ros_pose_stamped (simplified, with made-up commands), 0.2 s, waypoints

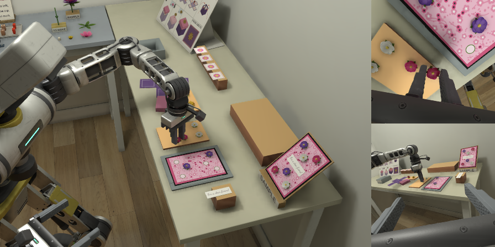R 334 -200 179, 48 87 -7, 87 -49 -3, 110. L 463 264 46, -1 1 -100, -50 -87 0, 24. Base. Camera 692 -668 929, -16 74 -65, 98 21 0
right_pose: {position: {x: 0.3338, y: -0.2002, z: 0.1793}, orientation: {x: -0.635, y: -0.363, z: -0.583, w: 0.353}}
right_gripper: {position: 0.1100}
left_pose: {position: {x: 0.4634, y: 0.2639, z: 0.0460}, orientation: {x: -0.966, y: 0.259, z: 0.004, w: 0.002}}
left_gripper: {position: 0.0242}
base: {forward: 0.0000, left: 0.0000, turn_left: 0.000}

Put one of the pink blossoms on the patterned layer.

right_pose: {position: {x: 0.3336, y: -0.2003, z: 0.1793}, orientation: {x: -0.635, y: -0.363, z: -0.583, w: 0.353}}
left_pose: {position: {x: 0.4717, y: 0.2129, z: 0.0462}, orientation: {x: -0.980, y: 0.201, z: 0.003, w: 0.000}}
left_gripper: {position: 0.0231}
base: {forward: -0.0001, left: 0.0001, turn_left: 0.000}
